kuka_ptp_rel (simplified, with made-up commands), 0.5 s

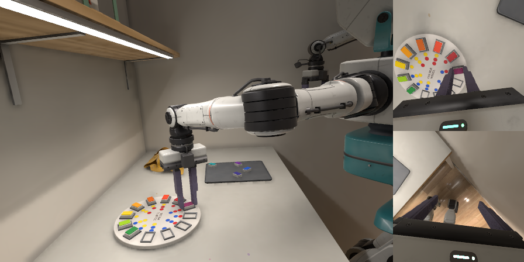R joints 152 27 -140 106 -39 71 -134, 407 -170 997, 0 0 -100, 0 -100 0, 128. L joints 72 98 -79 98 -88 83 -8, 326 572 811, 0 0 -100, -14 -99 0, 30. Torso joints 269. Camera -257 863 1165, 84 -49 -21, -52 -85 -8

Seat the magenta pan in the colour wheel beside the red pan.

R: PTP_REL {A1 0.12, A2 0.17, A3 -0.06, A4 0.15, A5 -0.04, A6 -0.03, A7 -0.01}
L: PTP_REL {A1 0.38, A2 0.21, A3 0.82, A4 0.29, A5 0.09, A6 1.14, A7 0.17}
L: GRIP(45.3)
